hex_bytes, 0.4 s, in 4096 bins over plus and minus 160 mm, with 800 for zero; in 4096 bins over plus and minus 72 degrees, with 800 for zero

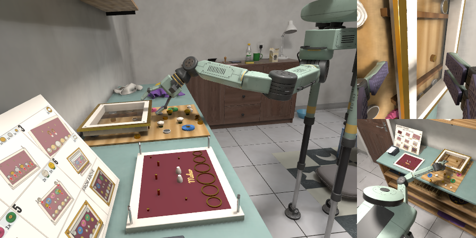R -139 291 985, -78 62 -8, -62 -78 -5, 80. Base. Camera 383, -2 35 94, 100 5 0

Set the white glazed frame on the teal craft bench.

7FF75A9316D97FA7F5557800800800
